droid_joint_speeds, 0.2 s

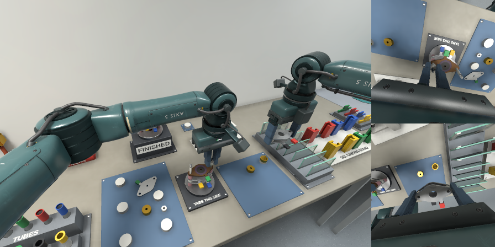R joints 101 50 -101 89 -83 88 -163, 510 -286 158, 0 0 -100, 35 -94 0, 82. L joints 82 -1 -84 73 -99 93 94, 463 -78 103, 0 -1 -100, -35 94 -1, 14. Torso joints 366. Base. Head 0 37. Camera 117 0 504, 80 0 -60, -1 -100 0

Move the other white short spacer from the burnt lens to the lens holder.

[0.00, 0.00, 0.00, 0.00, 0.00, 0.00, 0.00, 0.33, 0.16, -0.01, 0.11, 0.01, 0.12, 0.16, 0.01, 0.90, 0.000, 0.000, 0.000, 0.00, 0.00, 0.00]
